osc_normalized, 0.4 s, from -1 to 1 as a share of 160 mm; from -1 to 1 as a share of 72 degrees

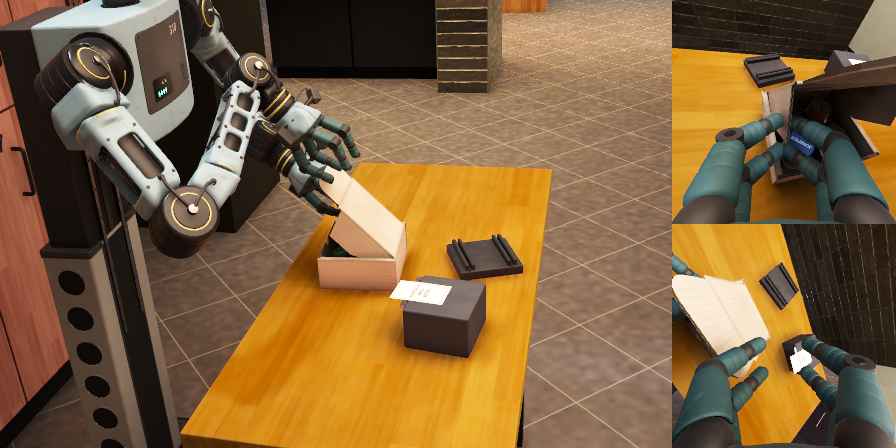R 433 -36 245, 67 4 -74, 69 -38 61, 36, tips 18 -26 131, 19 26 131, -19 26 131, -19 -26 131. L 413 87 104, 81 -26 -52, -22 -97 15, 0, tips 19 7 130, 19 -7 130, -19 -6 130, -19 5 130. Base. Camera 748 -1365 791, -22 87 -44, 98 20 -8

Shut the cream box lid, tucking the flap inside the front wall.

[-0.040, 0.271, -0.016, -0.139, 0.014, 0.138, 0.36, 0.000, 0.000, 0.000, 0.000, 0.000, 0.000, 0.000, 0.000, 0.000, 0.000, 0.000, 0.000, 0.000, 0.002, 0.000, 0.000, 0.000, 0.000, 1.00, 0.000, 0.000, 0.000, 0.000, 0.000, 0.000, 0.000, 0.000, 0.000, 0.000, 0.000, 0.000, 0.000, 0.000, 0.000]
